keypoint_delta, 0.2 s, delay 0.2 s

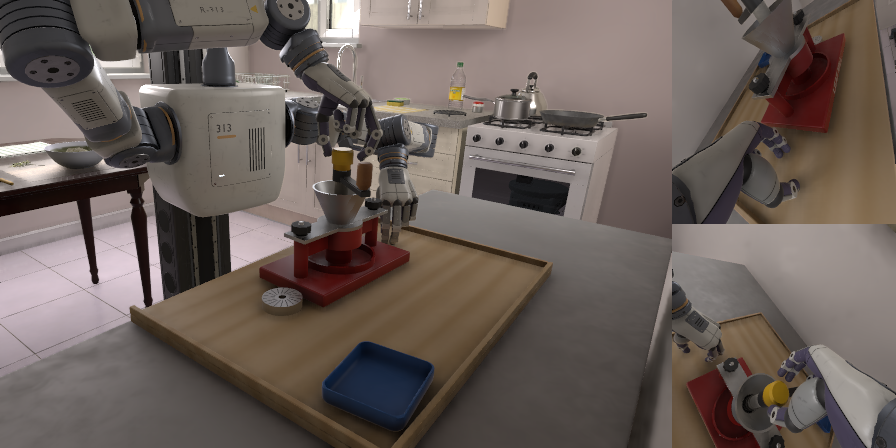R 22 149 774, 0 100 0, 97 0 -24, 42, tips 15 17 124, 24 74 125, 6 75 125, -10 40 61, -21 40 56. L 119 353 935, 0 100 0, -7 0 100, 40, tips 15 -19 124, 23 -75 125, 6 -74 125, -10 -40 66, -21 -39 59. Base. Camera 1210, 1 34 94, 100 -3 0

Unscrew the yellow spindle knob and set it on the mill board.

R532500477504499501495499501t500504500i500500500m500500500r500500503l500500502 L500505500500499506501500497t500501500i500499501m500500501r500500500l500500500 B500500500
